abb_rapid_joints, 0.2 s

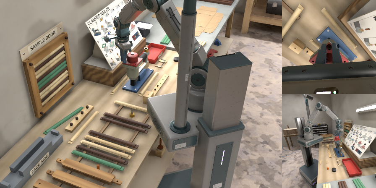R joints -49 32 -26 106 18 46 -84, 489 243 191, 0 0 -100, 99 15 0, 13. Torso joints 532. Base. Camera -1114 654 1179, 77 -24 -59, -31 -95 -1
MoveAbsJ [-49.4,31.5,-25.7,105.9,17.9,46.5,-84.2], vmax, fine, tool0;
g_MoveTo 12.8;
Set_torso [532.2];
Set_base [0.0,0.0,0.0];

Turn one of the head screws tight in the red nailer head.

MoveAbsJ [-43.7,29.9,-18.2,106.5,12.4,45.2,-108.6], vmax, fine, tool0;
